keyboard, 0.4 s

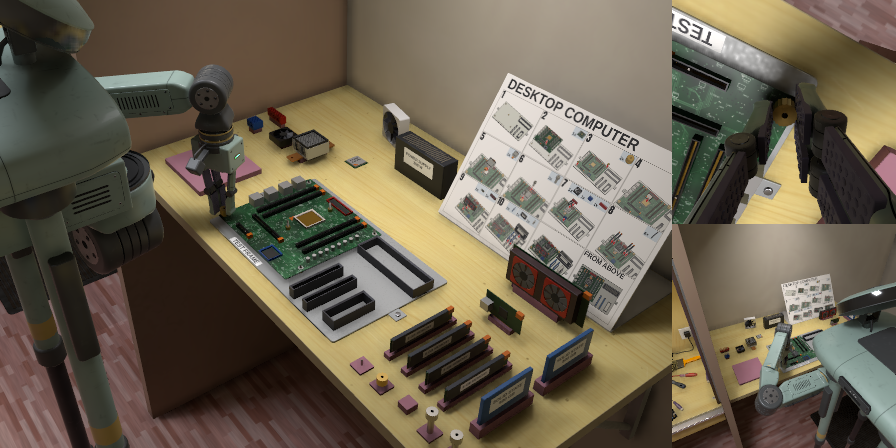R -216 868 1235, 1 100 0, -88 0 47, 16. Base. Camera 1761, 0 60 80, 100 0 0

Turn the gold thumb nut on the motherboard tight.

> w1 e33 z15
